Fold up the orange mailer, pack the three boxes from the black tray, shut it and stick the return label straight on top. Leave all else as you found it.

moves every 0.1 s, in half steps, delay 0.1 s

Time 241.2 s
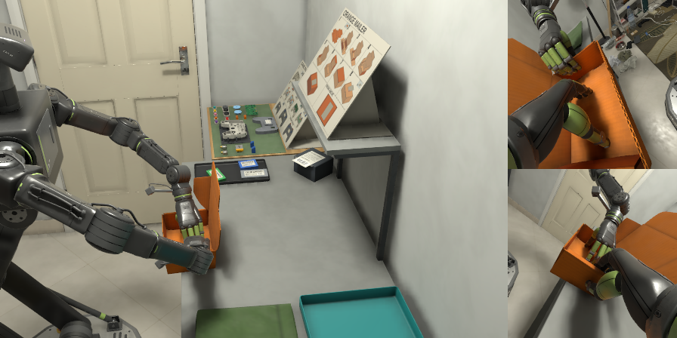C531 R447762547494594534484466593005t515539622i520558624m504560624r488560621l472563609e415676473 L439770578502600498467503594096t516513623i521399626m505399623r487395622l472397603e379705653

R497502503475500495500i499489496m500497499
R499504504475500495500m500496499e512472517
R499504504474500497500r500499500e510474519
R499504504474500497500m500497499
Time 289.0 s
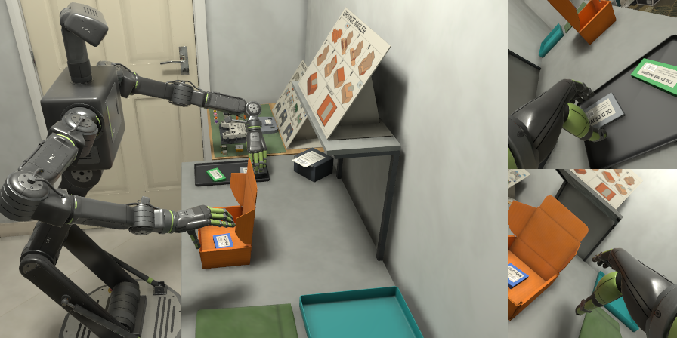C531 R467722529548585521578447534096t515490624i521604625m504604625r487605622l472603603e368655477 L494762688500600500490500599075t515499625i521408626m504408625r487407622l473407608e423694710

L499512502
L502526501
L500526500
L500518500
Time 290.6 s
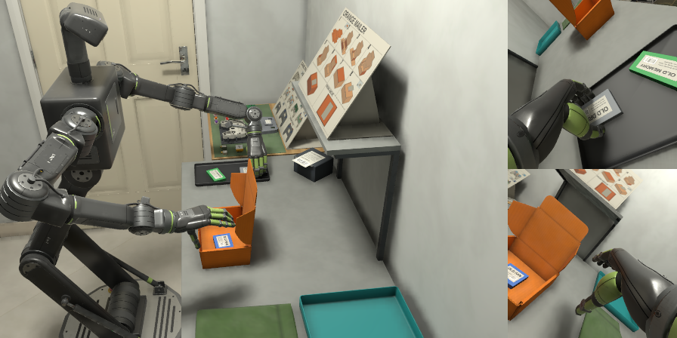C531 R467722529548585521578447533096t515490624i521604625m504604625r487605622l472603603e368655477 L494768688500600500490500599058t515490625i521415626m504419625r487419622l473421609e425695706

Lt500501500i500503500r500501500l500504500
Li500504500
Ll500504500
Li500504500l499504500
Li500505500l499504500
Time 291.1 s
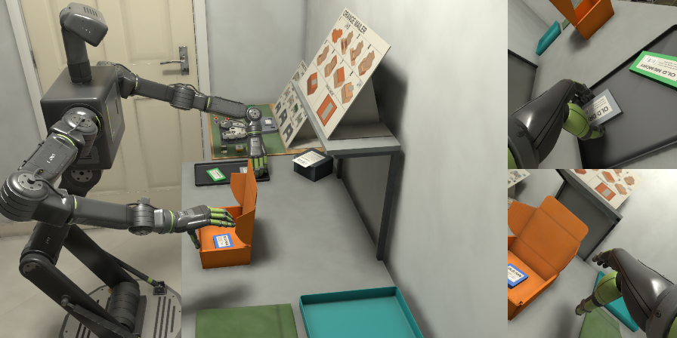C531 R467722529548585521578447533096t515490624i521604625m504604625r487605622l472603603e368655477 L494768688500600500490500599058t515491625i521419626m504418625r487420622l473426609e425695706

Lt500499500i500500499l500496500
Lt501490499i500503499m500502499r500501500l500493500
Lt501482498i499506499m500505499r500502500
Lt501478497i499510499m500506499r500503499
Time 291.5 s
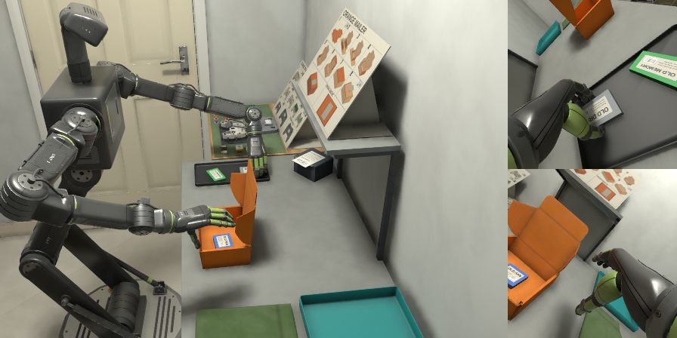C531 R467722529548585521578447533096t515490624i521604625m504604625r487605622l472603603e368655477 L494768688500600500490500599057t515491624i521420625m504418625r487420622l473424610e425695706

Lt501481498i499511499r500504499
Lt501479497i500514498m501507499l500503500
hold
Lt500479497
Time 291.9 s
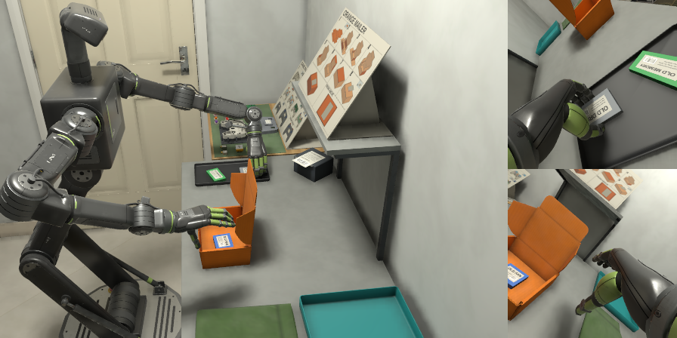C531 R467722529548585521578447534096t515490624i521604625m504604625r487605622l472603603e368655477 L494768688500600500490500599053t516488624i521420625m504420625r487421621l472423609e425695706

hold
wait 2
L498496499
hold
L499498502
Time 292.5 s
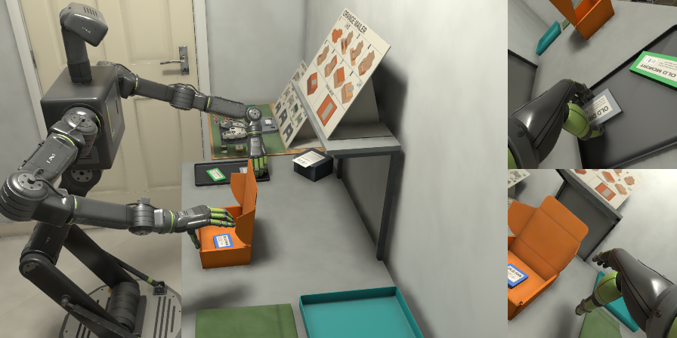C531 R467722529548585521578447533096t515490624i521604625m504604625r487605622l472603603e368655477 L494768688500600500490500599053t516488624i521420625m504420625r487421621l472425609e425695706

hold
L497492500
L494486501e496490515
L493478499
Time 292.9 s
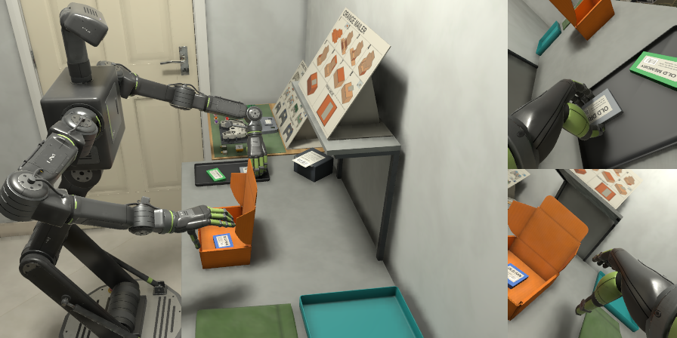C531 R467722529548585521578447533096t515490624i521604625m504604625r487605622l472603603e368655477 L494767688500600500490500599053t516488624i521420625m504420625r487421621l472425609e425695706

L494470498
L494464495t499479497m500506499r501504500
L494460495
L494466495
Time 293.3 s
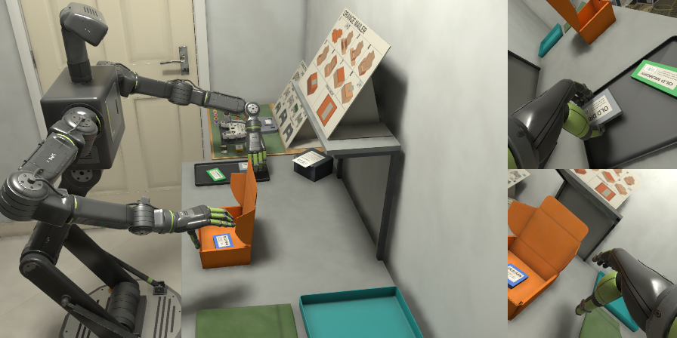C531 R467722529548585521578447533096t515490624i521604625m504604625r487605622l472603603e368655477 L493761687500600501490499599053t515488624i521420625m504420625r487421622l472425609e423693711

hold
hold
hold
hold
L483468470
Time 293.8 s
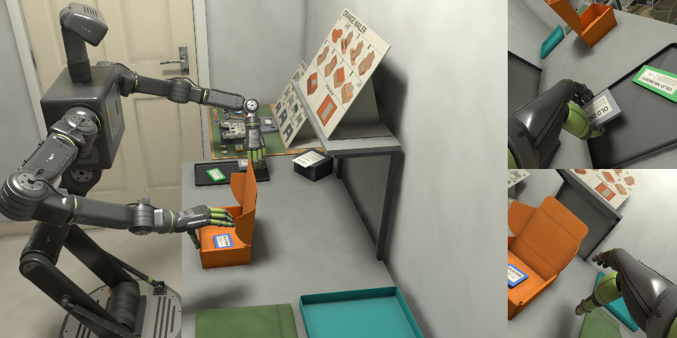C531 R467722529548585521578447533096t515490624i521604625m504604625r487605622l472603603e368655477 L493758687500600501490499599053t515488624i521420625m504420625r488421622l472425609e422692714

L466444441497498500500
L452448427499496502500
L444466420500492500500
L442478416500490500500e473494527
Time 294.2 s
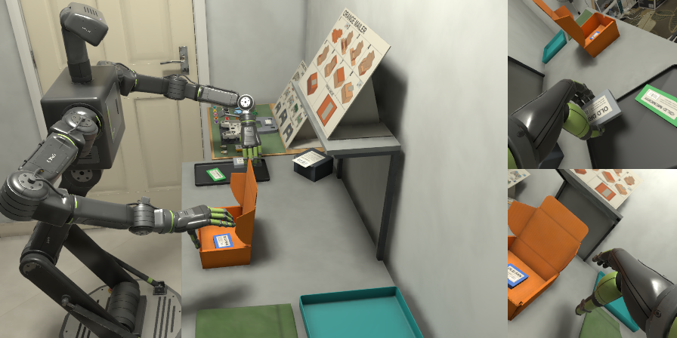C531 R467722529548585521578447534096t515490624i521604625m504604625r487605622l472603603e368655477 L487750676500600500488500599053t515488624i521421625m504420625r488421622l472425609e416690720

L439484416499490502500
L439484416497490500500
L438486418497490500500
L440486419499490502500
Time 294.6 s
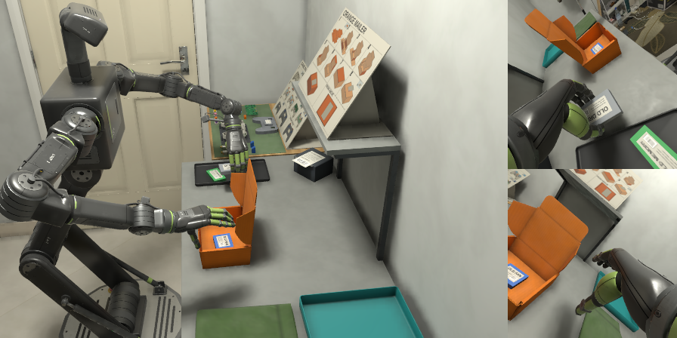C531 R467722529548585521578447534096t515490624i521604625m504604625r487605622l472603603e368655477 L474746657500600500480500598053t515488624i521421625m504420625r488421622l472425609e411690724

L441486418500490500500
L439486416500490500500
L442486416499490502500
L452486411499492502500
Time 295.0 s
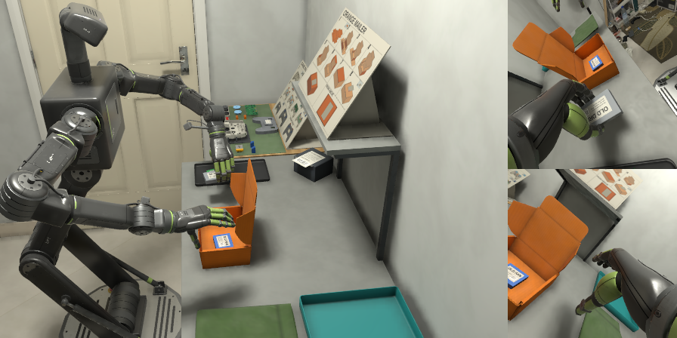C531 R467722529548585521578447533096t515490624i521604625m504604625r487605622l472603603e368655477 L461743639501600501473500596053t515488624i521421625m504420625r488421622l472425609e412692723

L466488410500494500500
L487492406e549520434
L505496403498502499500
L516496402498504499500
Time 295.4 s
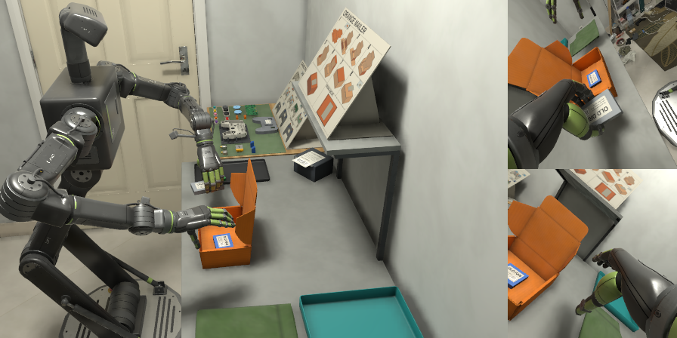C531 R467722529548585521578447533096t515490624i521604625m504604625r487605622l472603603e368655477 L454742618500600501469500595053t515488624i521421625m504420625r488421622l472425609e420697712

L520496403500506500500
L520496403500506500500
L520500403498506499500
L524510408498506499500
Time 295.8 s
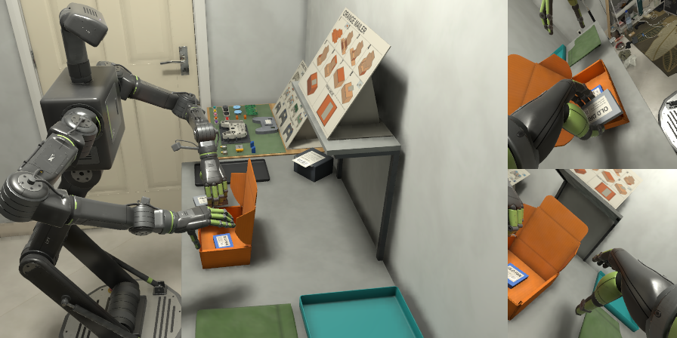C531 R467722529548585521578447533096t515490624i521604625m504604625r487605622l472603603e368655477 L459742596500600501472499596053t515488624i521421625m504420625r488421622l472425609e431699691

L530524416498508499500
L535550441498512499500
L537572468498512499500
L523570488
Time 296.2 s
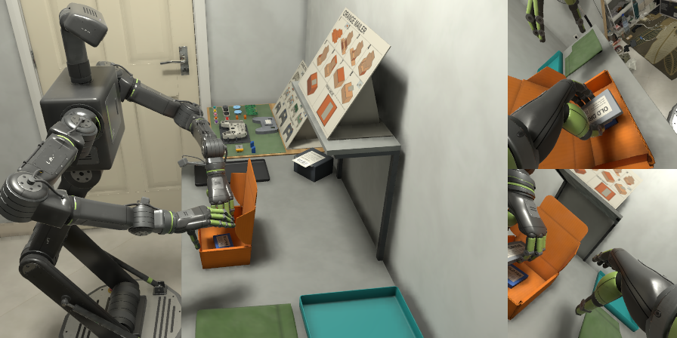C531 R467722528548585521578447533096t515490624i521604625m504604625r487605622l472603603e368655477 L465748578499600501479499598053t515488624i521421625m504420625r488421622l472425609e434701672

L507554501
L499536504
L497524503
L497512503
